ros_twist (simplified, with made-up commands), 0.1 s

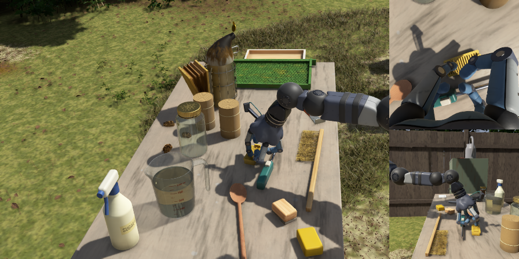R 651 -193 32, 45 -14 -88, -88 -25 -41, 9, tips 0 -2 147, 23 0 108, 0 23 108, -23 0 108. Base. Camera 481 923 825, 25 -81 -52, -97 -24 -10

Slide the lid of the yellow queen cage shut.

twist: {linear: {x: 0.000, y: 0.000, z: 0.000}, angular: {x: 0.00, y: 0.00, z: 0.00}}
gripper: {position: 0.009}
thumb: {thumb_x: 0.000, thumb_y: 0.000, thumb_z: 0.000}
index: {index_x: 0.000, index_y: 0.000, index_z: 0.000}
middle: {middle_x: 0.000, middle_y: 0.000, middle_z: 0.000}
ring: {ring_x: 0.000, ring_y: 0.000, ring_z: 0.000}
cmd_vel: {linear: {x: 0.000, y: 0.000}, angular: {z: 0.00}}
